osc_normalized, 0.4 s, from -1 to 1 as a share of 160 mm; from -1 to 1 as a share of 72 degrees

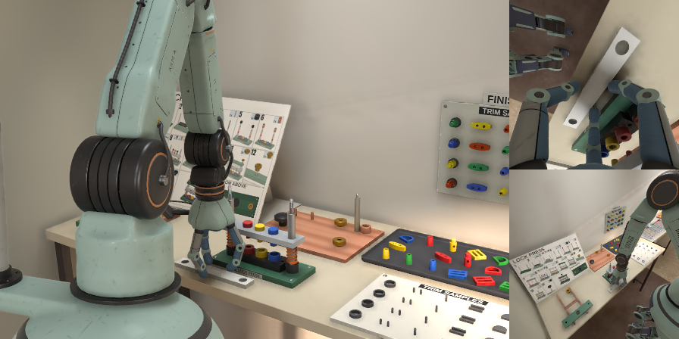R 302 9 21, 0 0 -100, 96 -29 0, 49, tips 0 -32 147, 28 16 147, -29 17 147. Base. Camera -826 -505 610, 89 33 -30, 34 -94 -3

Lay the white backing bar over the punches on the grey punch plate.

[0.022, -0.007, -0.041, 0.000, 0.000, 0.000, 0.31, 0.000, 0.000, 0.000, 0.000, 0.000, 0.000, 0.000, 0.000, 0.000, 0.000, 0.000, 0.000]
